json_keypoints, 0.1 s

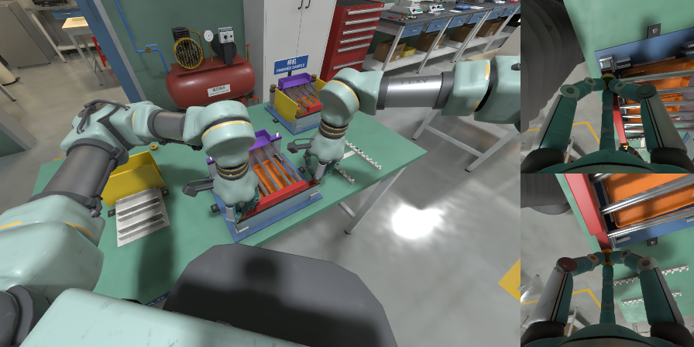R 492 -75 918, 0 0 -100, 99 -14 0, 11, tips 0 -13 146, 12 5 145, -12 8 145. L 332 114 919, 0 0 -100, 55 84 0, 7, tips 0 11 146, 10 -6 146, -10 -5 146. Base. Camera 100 16 1335, 65 13 -75, 19 -98 0
{"right": {"points": [491.3, -74.9, 1038.1, 476.5, -72.7, 918.1, 507.1, -77.1, 918.2], "thumb": [0.0, -12.9, 146.3], "index": [12.3, 5.3, 145.2], "middle": [-11.5, 7.8, 145.2]}, "left": {"points": [332.1, 114.3, 1039.1, 339.5, 125.3, 919.0, 324.8, 102.7, 919.1], "thumb": [0.0, 11.1, 146.0], "index": [10.4, -5.8, 146.2], "middle": [-10.1, -5.0, 146.2]}, "base": [0.0, 0.0, 0.000]}

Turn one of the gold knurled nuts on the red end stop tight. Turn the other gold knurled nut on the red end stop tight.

{"right": {"points": [491.9, -76.3, 1034.0, 481.5, -65.2, 914.0, 502.8, -88.2, 914.1], "index": [12.6, 7.5, 145.5], "middle": [-12.4, 6.9, 145.5]}, "left": {"points": [333.3, 114.8, 1033.0, 345.9, 118.7, 912.9, 320.1, 110.1, 913.0], "thumb": [0.0, 11.8, 146.5], "index": [10.0, -6.2, 146.2], "middle": [-9.5, -5.8, 146.4]}, "base": [-0.2, 0.0, 0.000]}
